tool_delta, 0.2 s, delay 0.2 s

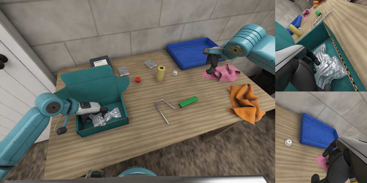R 332 385 434, 0 100 0, 31 0 95, 34, tips 15 13 110, 15 81 111, 6 43 74. L -197 538 246, -1 100 0, -86 -1 -51, 37, tips 16 -11 113, 15 -83 114, 6 -43 74. Base. Head -1 53. Camera 558, 0 80 60, 100 0 0

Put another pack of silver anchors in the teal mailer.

R500500500500500500501t500499501i500500500m500500500 L500500492500500500506t499504507i500496506m500500500 B500500500 E501500
